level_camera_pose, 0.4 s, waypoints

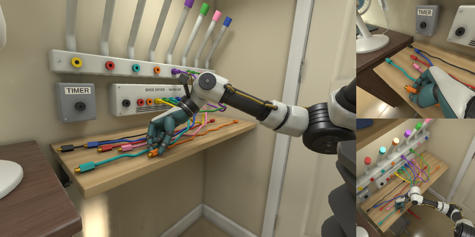R -56 183 447, -17 82 -55, -89 11 43, 5, tips 16 32 124, 16 61 125, 6 44 69, -10 40 61, -21 39 55. Base. Camera 979, 1 20 98, 100 -3 0
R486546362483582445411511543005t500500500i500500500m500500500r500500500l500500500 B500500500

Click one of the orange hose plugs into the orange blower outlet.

R487546361484582445410511543000t501514496i502488496m500500496r500501496l500501497
